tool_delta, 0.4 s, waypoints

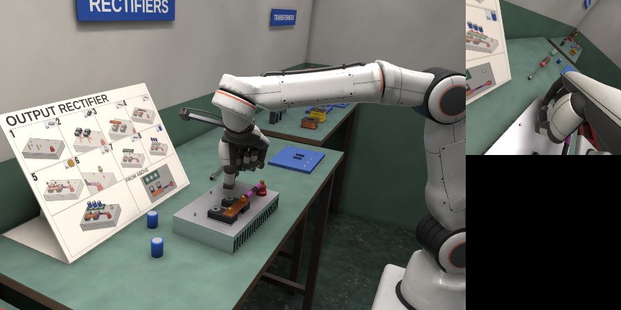R 23 426 899, -2 100 0, 22 0 98, 3, tips 24 49 154, 25 83 157, 9 64 89, -14 60 80, -31 59 72. Base. Camera 476, 2 36 93, 100 -6 0

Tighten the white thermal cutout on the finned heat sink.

R500500500500498455504t501497500i500503499m500500501r500500500l501499501 B499500500
